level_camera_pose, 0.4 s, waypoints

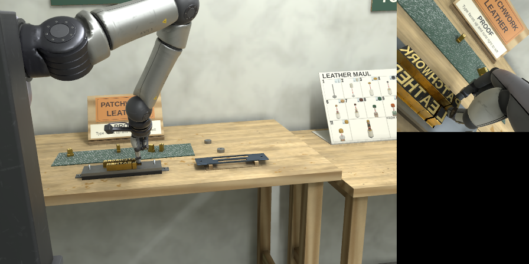R -192 399 1115, -2 100 1, -12 -2 99, 6, tips 12 26 105, 13 53 106, 5 38 52, -8 36 46. Base. Camera 435, -1 28 96, 100 3 0
R452600529498600501488498599006t500500500i500500500m500500500r500500500 B500500500

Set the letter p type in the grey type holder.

R452600529498600501488498599007t500502500i500504500m500500501
